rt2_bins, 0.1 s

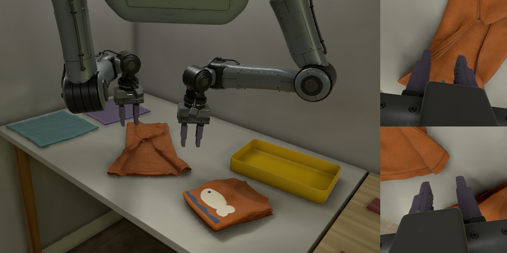R 102 -94 114, 0 4 -100, -8 -100 -4, 36. L 279 85 116, 0 -2 -100, 12 -99 2, 35. Base. Camera -877 160 612, 89 -23 -40, -22 -97 6

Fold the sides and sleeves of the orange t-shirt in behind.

0 128 128 128 128 128 128 158 118 135 128 128 128 119 159 128 128 128
